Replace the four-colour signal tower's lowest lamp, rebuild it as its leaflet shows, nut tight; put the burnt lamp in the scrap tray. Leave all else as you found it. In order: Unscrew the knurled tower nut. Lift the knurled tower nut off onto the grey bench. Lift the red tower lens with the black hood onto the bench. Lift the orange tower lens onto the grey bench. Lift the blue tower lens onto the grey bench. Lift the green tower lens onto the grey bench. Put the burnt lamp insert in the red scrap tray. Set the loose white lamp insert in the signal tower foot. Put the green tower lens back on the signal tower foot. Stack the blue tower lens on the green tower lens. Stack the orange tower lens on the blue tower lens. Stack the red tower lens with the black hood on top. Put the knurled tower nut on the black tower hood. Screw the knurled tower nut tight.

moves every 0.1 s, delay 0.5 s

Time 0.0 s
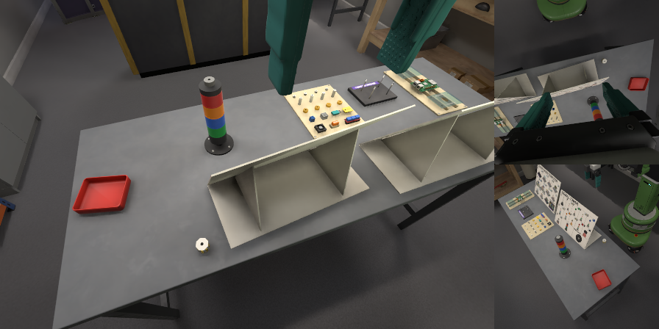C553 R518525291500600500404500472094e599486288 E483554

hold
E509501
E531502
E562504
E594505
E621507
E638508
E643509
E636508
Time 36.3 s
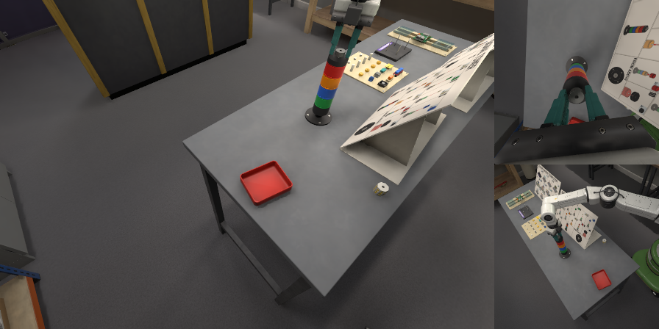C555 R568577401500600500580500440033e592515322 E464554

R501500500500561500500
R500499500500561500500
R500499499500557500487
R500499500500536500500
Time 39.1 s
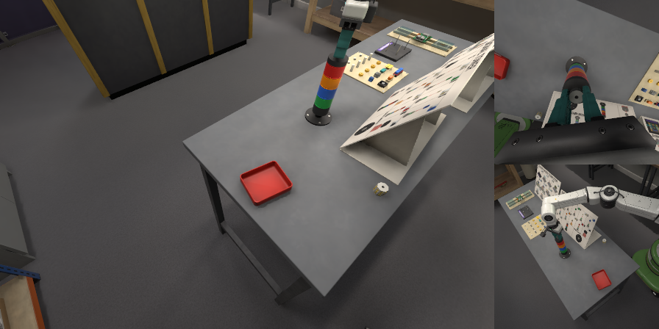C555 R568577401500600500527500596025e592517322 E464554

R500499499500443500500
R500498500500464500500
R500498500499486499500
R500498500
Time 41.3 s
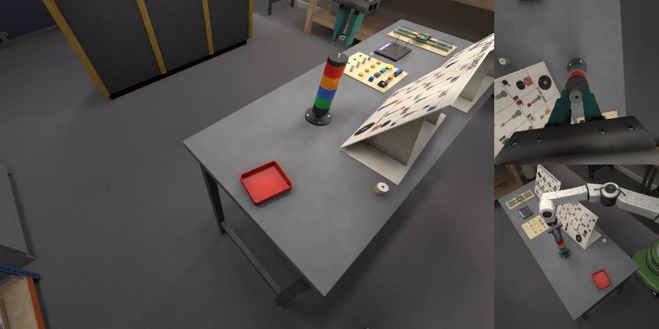C555 R564568399500600500455500589025e593512321 E464554

R480511462500545501500e513487491
R482514458499545500500
R484519457499543500500
R488528464500536500500
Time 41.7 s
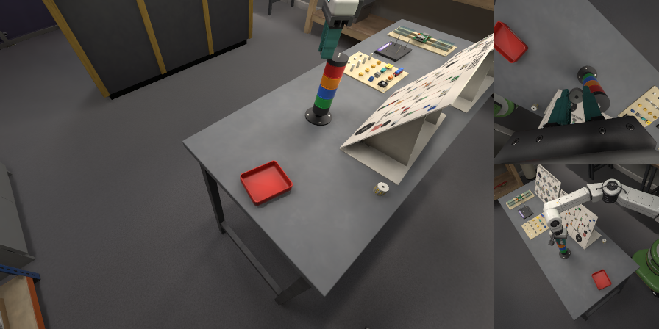C555 R553572390501600500512500599025e596510320 E464554

R492539474500527500500
R495550485500516501500
R497556492500507501500
R499559497500502500500
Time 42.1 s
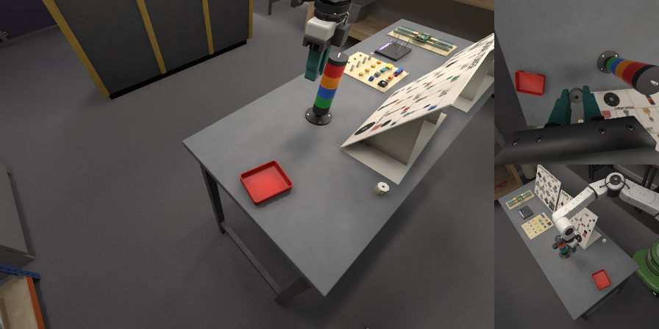C555 R540584369500600500575500566025e599508314 E464554

R499559499
R500556500
R500549500
R501537500
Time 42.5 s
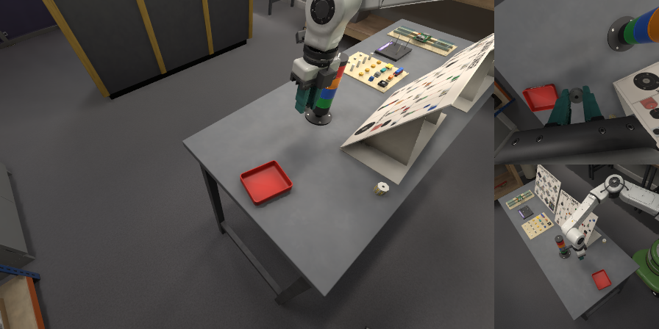C555 R538601362500600500590500544025e600513315 E464554

R500525500
R500516500
R500511499500501500500
hold
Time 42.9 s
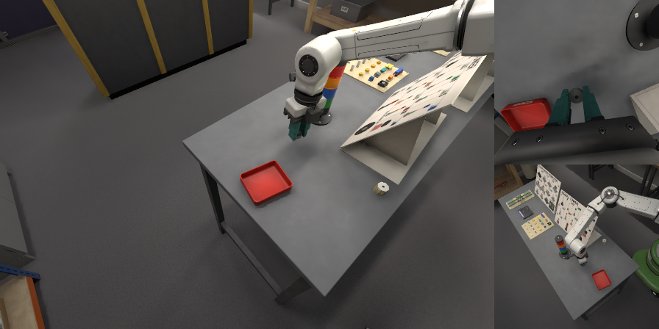C555 R538628361500600499590500543025e597531318 E464554

R501501500500501500517
R500500500500500500500
R500500500
hold
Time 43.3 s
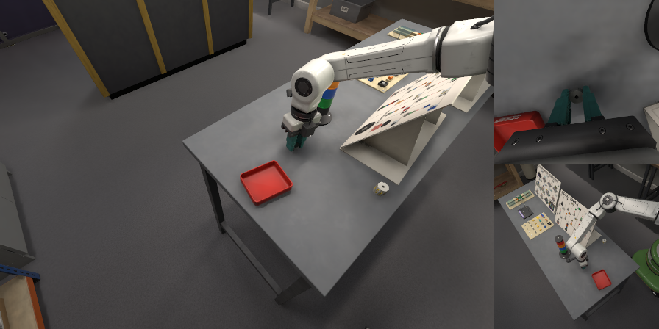C555 R538636361500600500590500543025e595536319 E464554

hold
hold
hold
hold
hold
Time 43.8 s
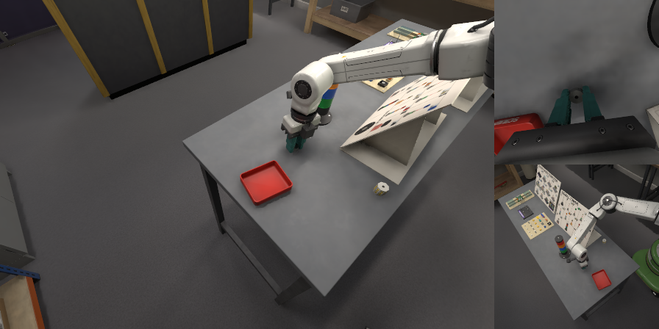C555 R538637361500600500591500543026e595537319 E464554

R500493500
R500484501501500500530
R501471501503503501500
R502463502507506503500
R505463503513512505500
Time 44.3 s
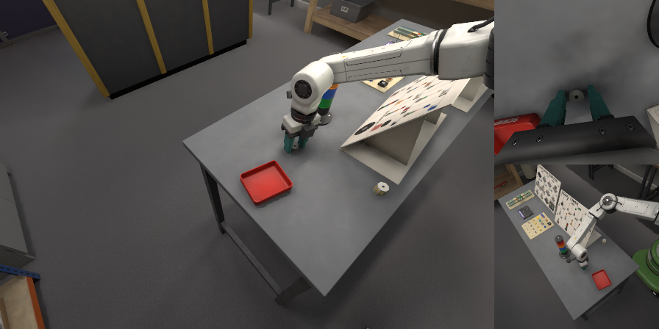C555 R538637361500600500591500543042e595537319 E464554

R508467505519518506500
R509471507522521506500
R509473508522522504500e509471490
R510474511522523502500e502479495
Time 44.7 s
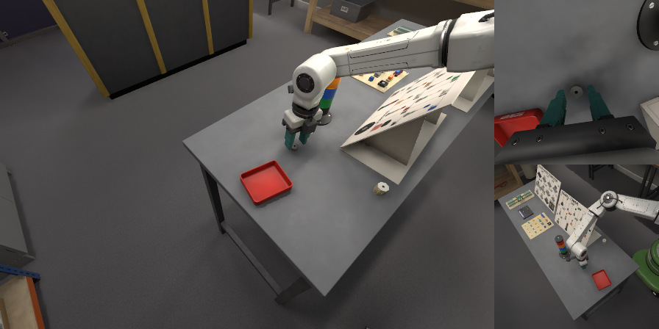C555 R538628362499600503592500540042e599529317 E464554

R510474515521524500500e495485500
R510474519520525498500e487490506
R510474521518526497500e479495511
R509473524517527495500
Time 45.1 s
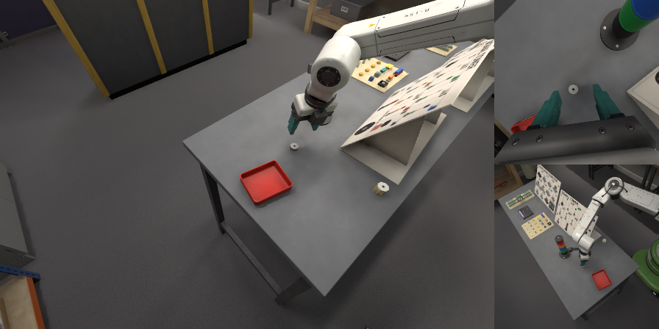C555 R541616364496596528598499519065e605517313 E464554

R509474526516528493500
R509475527514529492500
R510475527513529491500
R511477527511528490500
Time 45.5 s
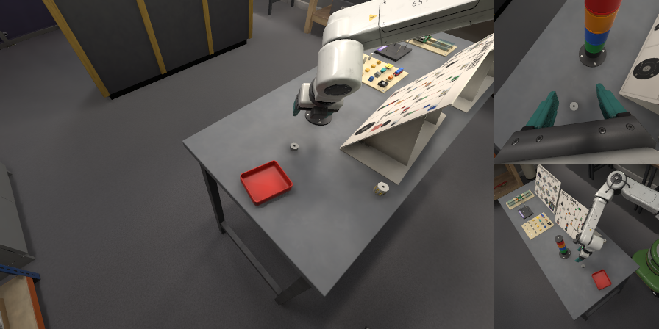C555 R545605370509583555599500484072e604511312 E464554

R513480527509526490500
R519491525506518492500
R524503523503510495500
R526510520502505498500
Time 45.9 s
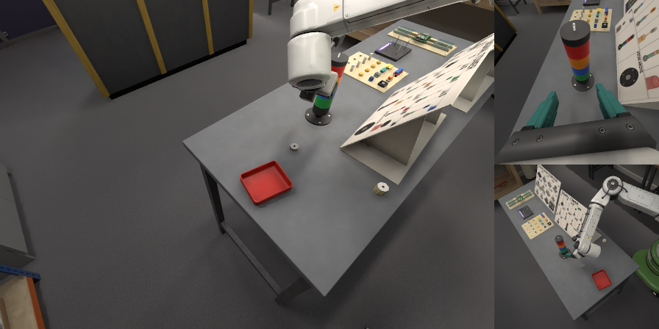C555 R552590382540567563584500446072e594506320 E464554

R522510516
R517509511500500500500
R512506508500500500476
R506504504
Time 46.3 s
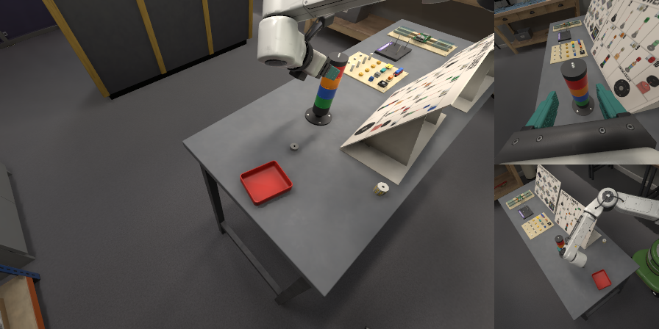C555 R558582394568552552561500421072e579510326 E464554

hold
hold
hold
hold
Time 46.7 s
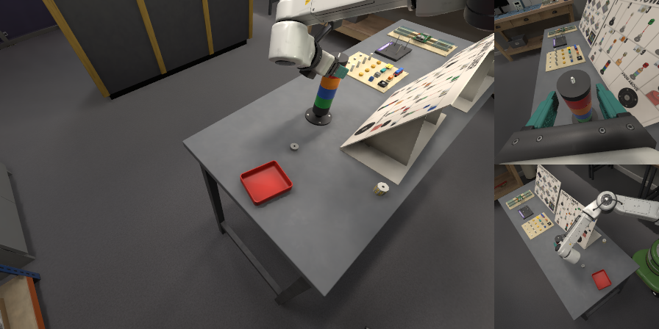C555 R567586401571550550557500418072e580515326 E464554

hold
R500493500
R500486500500499500492
R500473500
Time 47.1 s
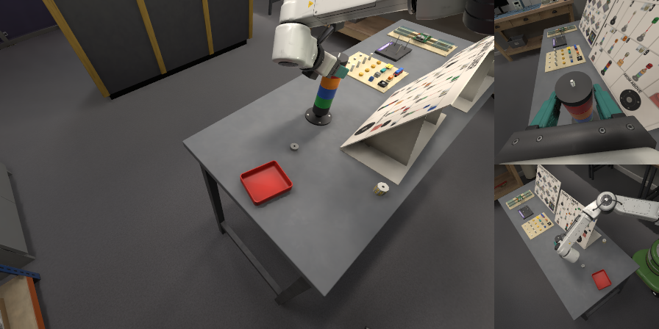C555 R569588402571550550557500418058e581516326 E464554

R500463500500500500500
R498457500
R495460500
R487471502
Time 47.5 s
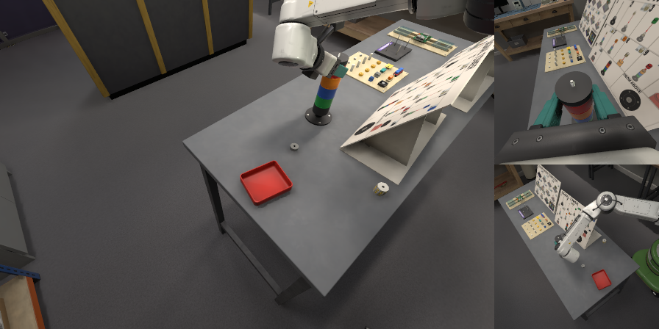C555 R569586402571550550557500418055e581514326 E464554

R479485504
R473501505500499500500
R472515504500498500500
R476532502500497500500
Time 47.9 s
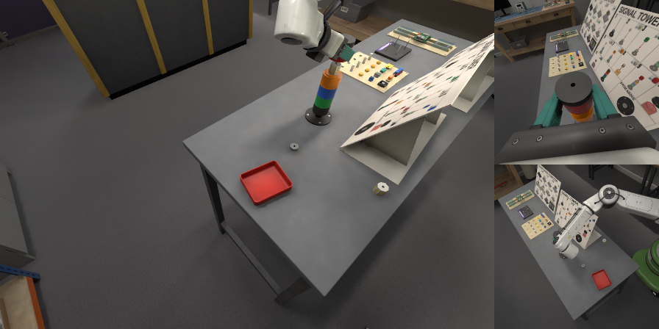C555 R569573402571550550558500418055e583506324 E464554

R481543500500497500500
R485550499500497500500
R485551500501497500500
R483550504500496500500
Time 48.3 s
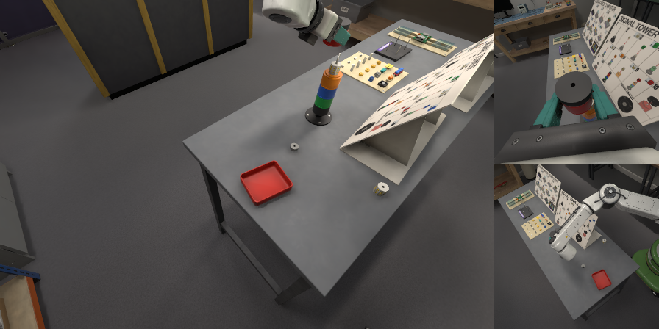C555 R561566404570550550558500418055e577504325 E464554

R481549507500496500500
R483549507
R487550506500498500500
R493547504
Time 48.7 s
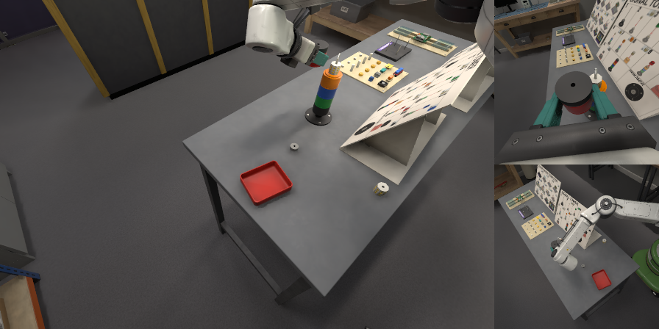C555 R551585404568550553561500421055e568519328 E464554

R497542501
R499530500
R500518500
R501508500
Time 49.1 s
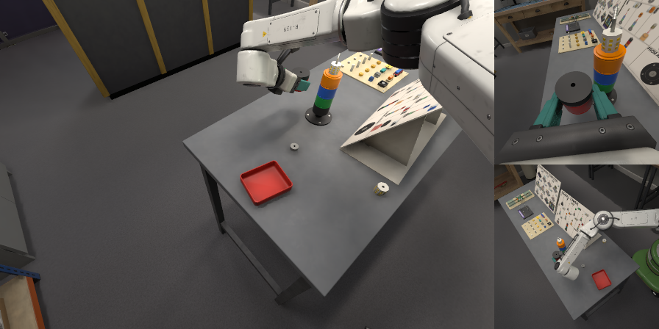C555 R544607407566550556564500423055e557535329 E464554

hold
hold
hold
R500502500
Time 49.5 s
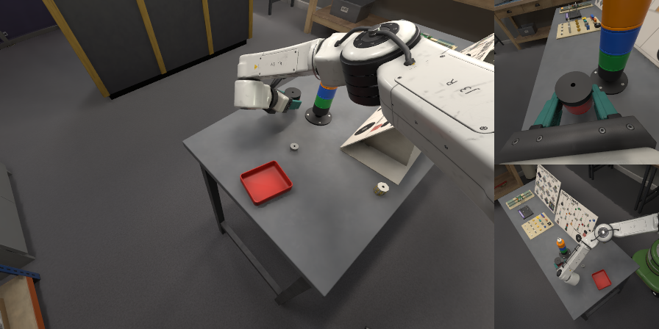C555 R543622407566550556565499424055e552544327 E464554

R500506500
R499510500
R499512500
R500511499
R501508499
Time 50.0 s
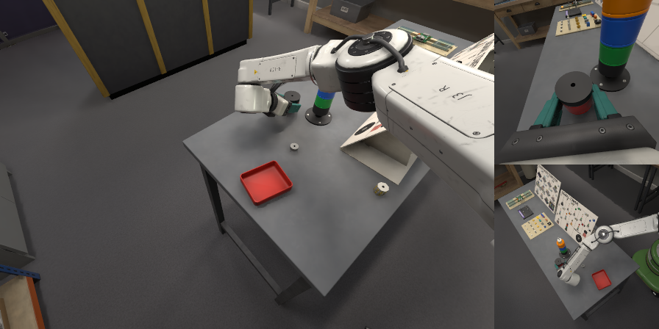C555 R543624408566550556565500424055e551546327 E464554

hold
R500501500500500500517
hold
hold
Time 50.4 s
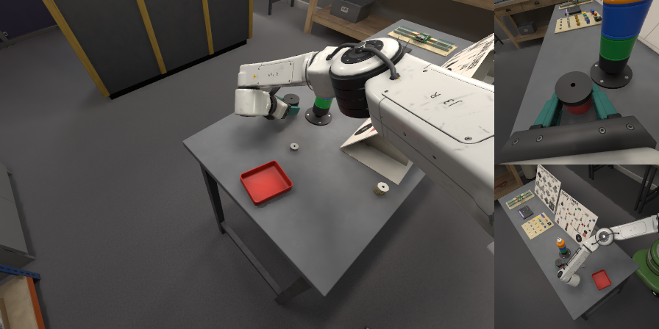C555 R543628408566550556565500424055e549549326 E464554

hold
hold
hold
R498493498
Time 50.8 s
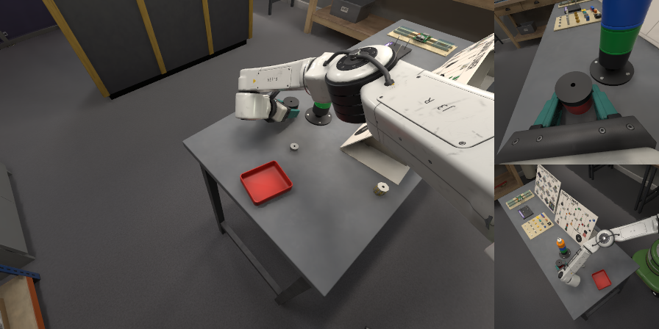C555 R543630408566550556565500424055e549550325 E464554

R496484497
R495469494
R497457493
R507449493499501502500
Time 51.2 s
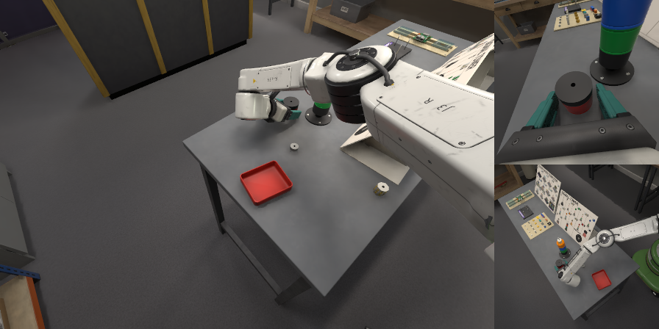C555 R543630408566550556565500424072e549550325 E464554

R520448493498503503500
R530449490497504504500
R532453485496505504500
R528462481496505504500
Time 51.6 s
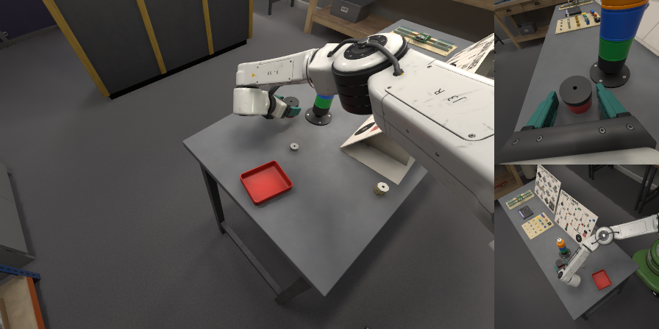C555 R541621406566550557565500424072e554541328 E464554

R522475481497505504500
R523491492498504503500
R526503505
R525509512499501500500
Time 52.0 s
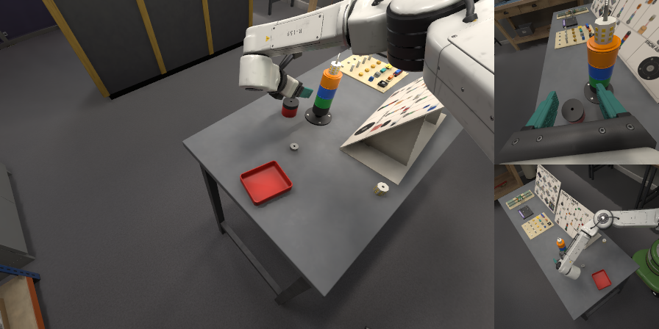C555 R548602403565554553563501422072e566527329 E464554

R522510513
R517509512
R513507509500500500476
R507503504
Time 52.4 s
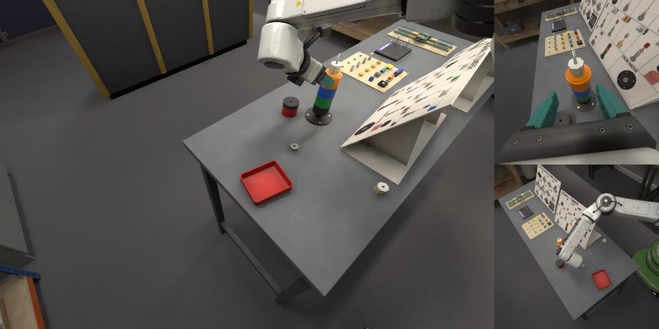C555 R560592397565560547558501418072e581517326 E464554

hold
hold
hold
hold
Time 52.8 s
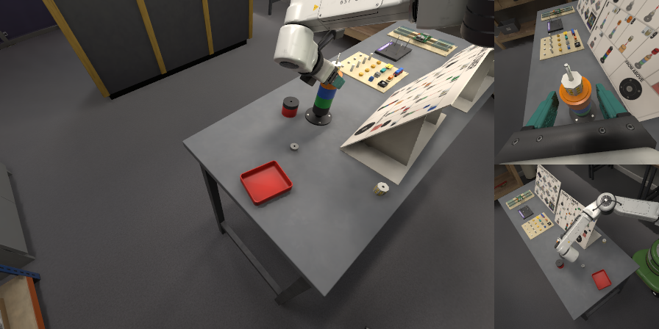C555 R569596402566560546557500418072e583520326 E464554

hold
hold
hold
R500500500500500500492
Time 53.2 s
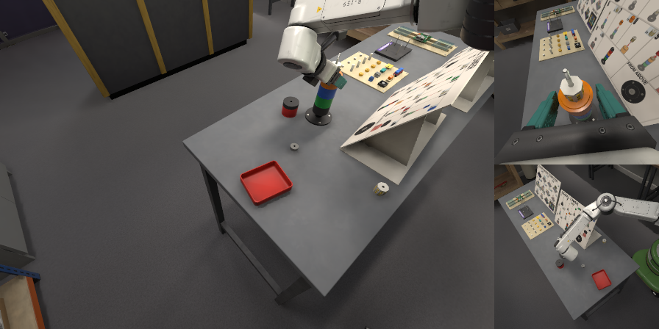C555 R570596403566560546557500418061e584521326 E464554

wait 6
R500494500
R500485500
R500470500
R500458500
R500450500
R500448499
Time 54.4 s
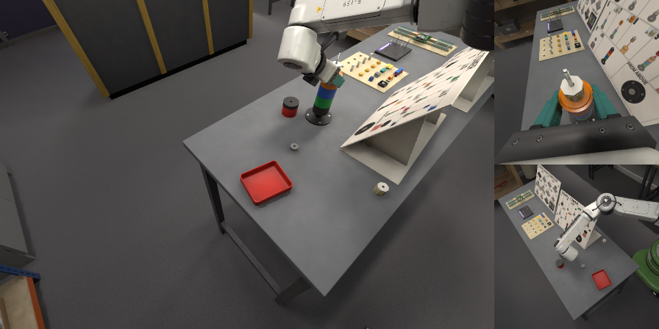C555 R570596403566560546557500418055e584521326 E464554

R497455496
R492466493
R484481487
R478496481
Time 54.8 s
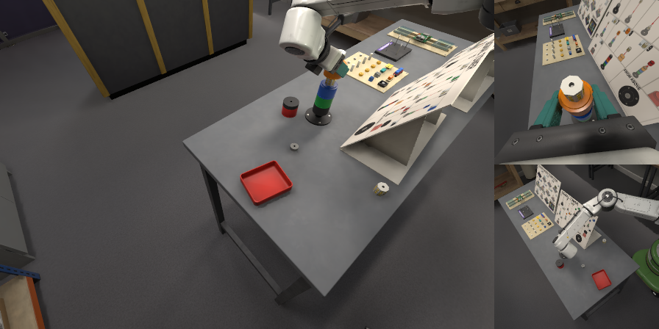C555 R570585402565560546558500418055e585513324 E464554

R478513481
R481526484
R486534489500500500500
R489536492
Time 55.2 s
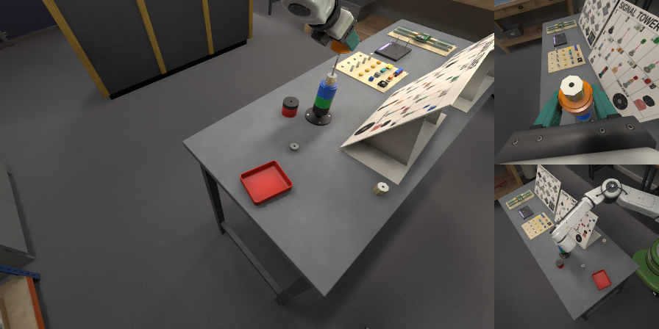C555 R567566400565560546557500418055e586501321 E464554

R492537492
R491537492
R491537491
R490536490
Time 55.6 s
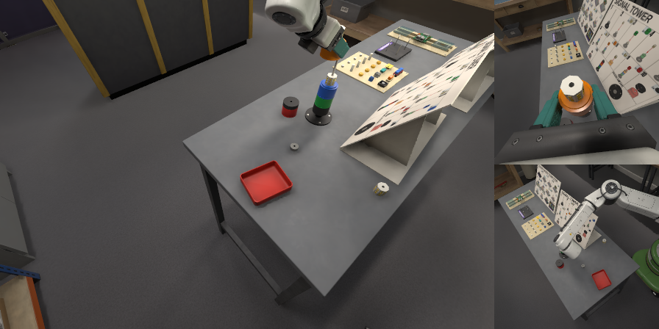C555 R559572393566560546558500418055e582505324 E464554

R491537490500499500500
R492537491
R493537493
R494537495
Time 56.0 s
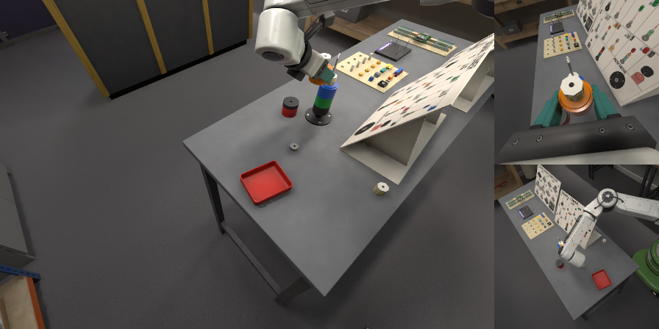C555 R555588390565560546558500418055e579515326 E464554

R497538497
R499537498
R500529499
R500519499
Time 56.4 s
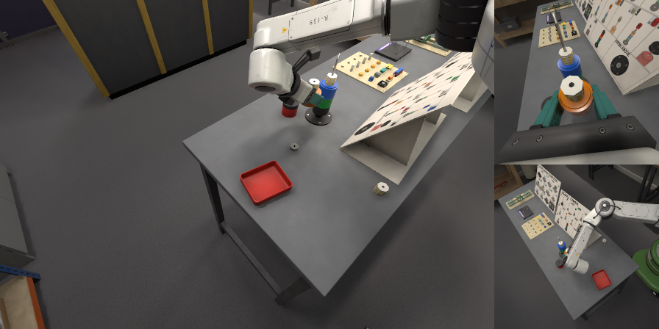C555 R551604386565560547558500419055e574526328 E464554

R500509500
hold
hold
hold
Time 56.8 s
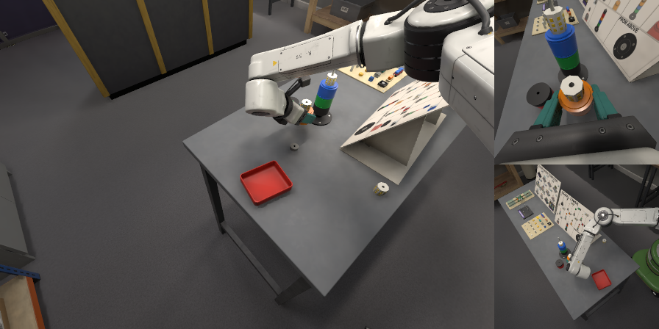C555 R550620385565560546558500419055e571536328 E464554

hold
hold
hold
R500498500
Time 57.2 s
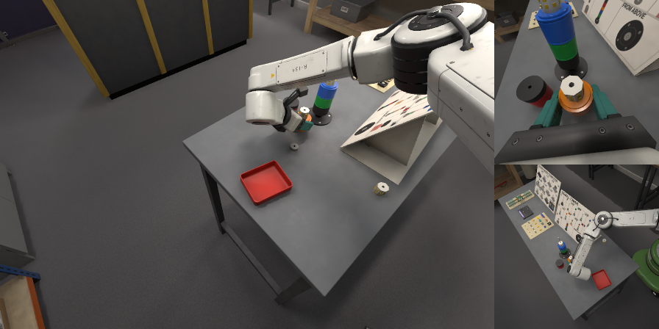C555 R550624385565560547558500419055e570538328 E464554

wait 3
R500503499
R500507499
R500511500
R500512500
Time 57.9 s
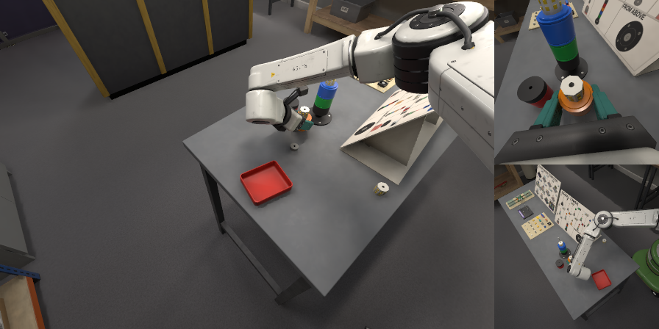C555 R550624385565560547558500419055e570538328 E464554

R500511500
R500508500
hold
R500501499500500500517
hold
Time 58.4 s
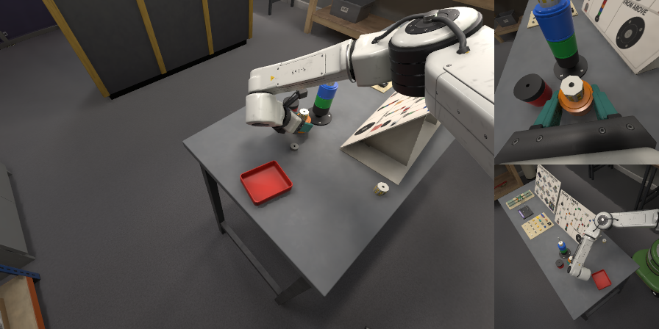C555 R550626385565560547558500419055e569540328 E464554

hold
hold
hold
hold
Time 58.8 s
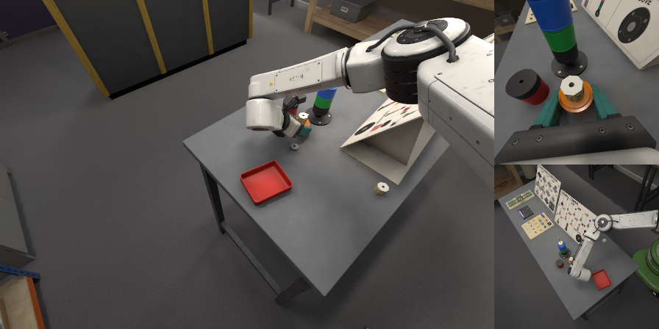C555 R550630385565560547558500419055e568542327 E464554

hold
hold
hold
hold
R498493499
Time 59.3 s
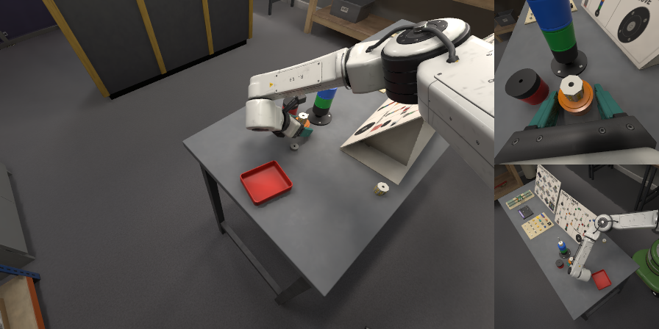C555 R550630385565560546558500419070e568542327 E464554

R496485498
R494473496
R495463495
R501458496
R510458500
R518463508
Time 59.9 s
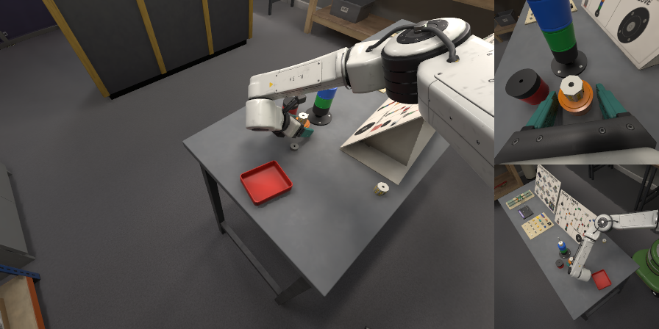C555 R550629385565560547558500419072e568542327 E464554

R523468515500501500500
R519477522
R515485527
R518497528
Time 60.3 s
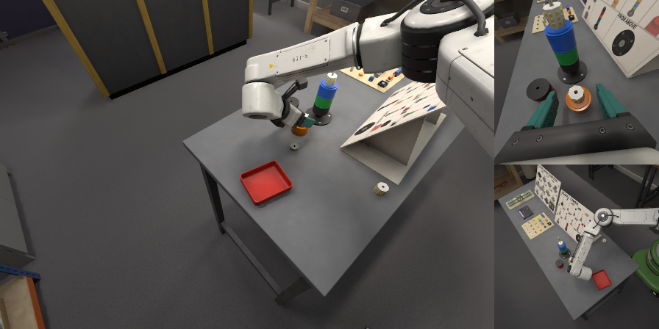C555 R549613383565560547558500419072e574528328 E464554

R525507525
R524512519
R519510514
R514508510500500500500
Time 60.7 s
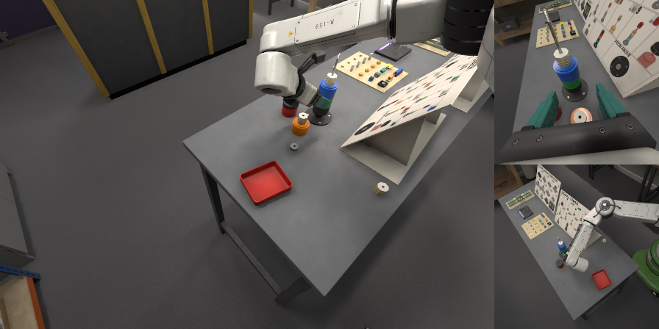C555 R556601390565560546558500418072e579522327 E464554

R511506507500501500476
R506502504500500500500
R502500501
hold
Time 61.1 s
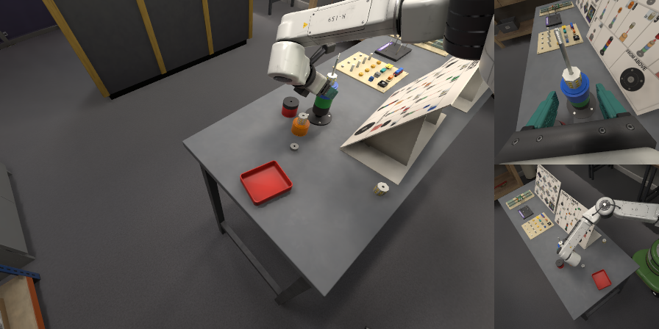C555 R566604400565560546558500418072e581525326 E464554

R500500500
hold
hold
hold
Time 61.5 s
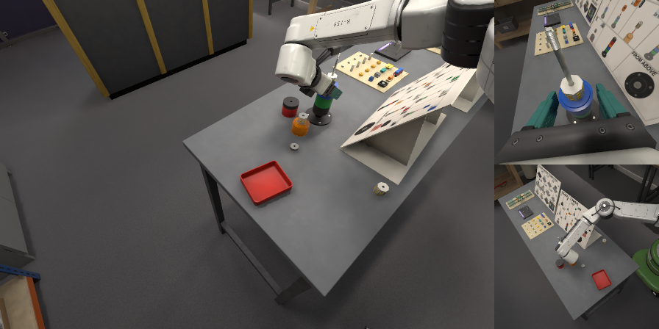C555 R570606403566560545557500418072e581527326 E464554

R500500500500500500492
R500497500
R500491500
R500478500
